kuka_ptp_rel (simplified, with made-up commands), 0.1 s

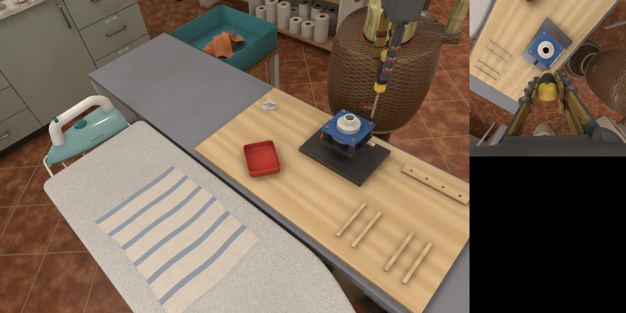R joints -3 -6 23 99 0 64 -108, 504 24 293, 0 0 -100, -94 -35 0, 31. Torso joints 243. Camera 1192 33 747, -56 -35 -75, -41 90 -12

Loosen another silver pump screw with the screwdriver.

PTP_REL {A1 -0.18, A2 0.02, A3 0.00, A4 -0.02, A5 -0.31, A6 0.02, A7 12.53}
GRIP(21.7)
